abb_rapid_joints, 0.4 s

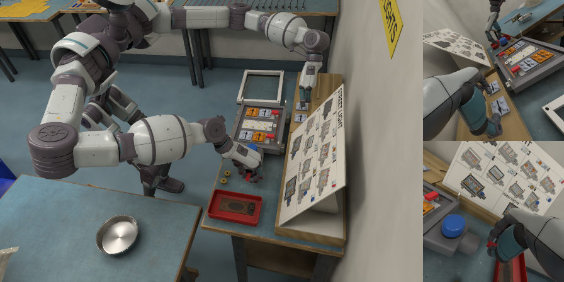R joints 133 58 -119 113 -127 52 -112, 752 -265 876, 0 0 -100, 100 4 0, 8, tips 22 43 153, 34 72 155, 9 72 154. L joints 105 41 -74 71 109 -70 -58, 854 194 888, -1 -2 -100, -14 99 -2, 35, tips 23 -20 140, 23 -96 141, 9 -55 93. Torso joints 394. Base. Camera 995 -906 1769, -35 61 -71, 91 39 -12
T_ROB_R: MoveAbsJ [133.3,58.2,-118.7,112.7,-126.7,51.7,-111.6], vmax, fine, tool0;
T_ROB_R: g_MoveTo 8.0;
T_ROB_R: Set_thumb [22.0,43.4,152.9];
T_ROB_R: Set_index [34.1,71.5,154.8];
T_ROB_R: Set_middle [8.6,72.1,153.8];
T_ROB_L: MoveAbsJ [104.9,40.5,-73.7,71.0,108.8,-70.3,-58.1], vmax, fine, tool0;
T_ROB_L: g_MoveTo 35.1;
T_ROB_L: Set_thumb [23.0,-19.9,139.8];
T_ROB_L: Set_index [23.4,-96.1,141.0];
T_ROB_L: Set_middle [8.6,-54.7,92.8];
Set_torso [394.3];
Set_base [0.0,0.0,0.0];

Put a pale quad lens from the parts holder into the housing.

T_ROB_R: MoveAbsJ [133.3,58.3,-118.7,112.7,-126.7,51.6,-111.6], vmax, fine, tool0;
T_ROB_R: g_MoveTo 0.0;
T_ROB_R: Set_thumb [25.6,68.8,142.8];
T_ROB_R: Set_index [30.9,55.7,148.8];
T_ROB_R: Set_middle [7.9,61.5,148.4];
T_ROB_L: MoveAbsJ [104.0,40.5,-73.7,71.1,108.1,-69.4,-58.4], vmax, fine, tool0;
T_ROB_L: g_MoveTo 35.3;
T_ROB_L: Set_thumb [23.0,-20.2,139.2];
T_ROB_L: Set_index [23.5,-95.4,141.0];
T_ROB_L: Set_middle [8.6,-54.7,92.9];
Set_base [-0.1,0.1,0.0];
